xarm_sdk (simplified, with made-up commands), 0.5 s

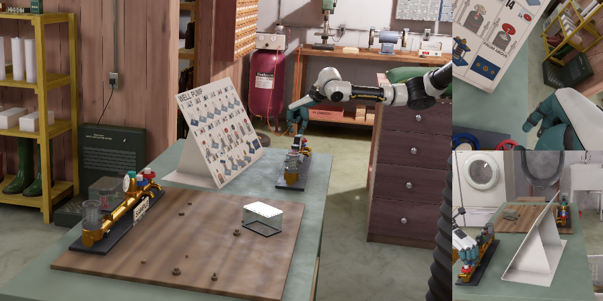R 441 -590 975, 1 1 -100, 70 -71 0, 9, tips 15 30 124, 15 65 126, 7 43 74, -10 40 66, -22 39 59. Base. Camera 1159 1343 1482, -22 -93 -28, -98 22 4
arm.set_servo_cartesian([441.0, -590.0, 975.2, -179.9, -0.5, 44.7])
arm.set_gripper_position(84)
arm.move_thumb(15.1, 29.7, 124.3)
arm.move_index(15.2, 65.0, 125.7)
arm.move_middle(6.7, 43.4, 73.8)
arm.move_ring(-10.0, 40.4, 65.9)
arm.move_little(-21.6, 39.1, 59.3)
base.move(0.0, 0.0, 0.0)

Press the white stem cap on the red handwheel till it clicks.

arm.set_servo_cartesian([438.8, -590.6, 1021.9, -179.9, -0.1, 44.4])
arm.set_gripper_position(120)
arm.move_thumb(14.4, 26.3, 125.0)
arm.move_index(15.2, 64.8, 125.7)
arm.move_middle(6.6, 43.5, 74.0)
arm.move_ring(-10.1, 40.1, 65.3)
arm.move_little(-21.1, 39.0, 58.7)
base.move(0.2, -0.2, 0.0)
